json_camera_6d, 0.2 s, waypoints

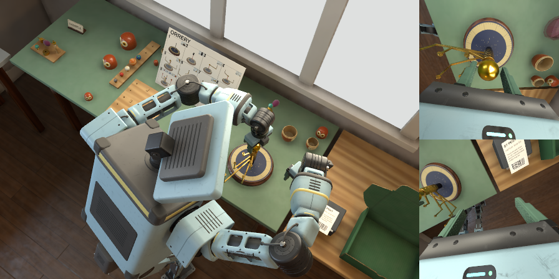R 323 180 1423, -3 48 88, 65 68 -35, 110. L 190 28 1629, -1 47 88, 77 -55 31, 54. Base. Camera 1635, 2 -47 -88
{"right": {"position": [0.323, 0.180, 1.423], "rotation": [0.760, -0.559, 0.330, 0.649, 0.677, -0.348], "gripper": 0.110}, "left": {"position": [0.190, 0.028, 1.629], "rotation": [-0.632, -0.685, 0.362, 0.775, -0.553, 0.307], "gripper": 0.054}, "base": [0.000, 0.000, 0.000]}

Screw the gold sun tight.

{"right": {"position": [0.323, 0.180, 1.423], "rotation": [0.760, -0.560, 0.330, 0.649, 0.677, -0.348], "gripper": 0.110}, "left": {"position": [0.190, 0.027, 1.629], "rotation": [-0.633, -0.687, 0.358, 0.774, -0.553, 0.307], "gripper": 0.054}, "base": [0.000, 0.000, 0.000]}
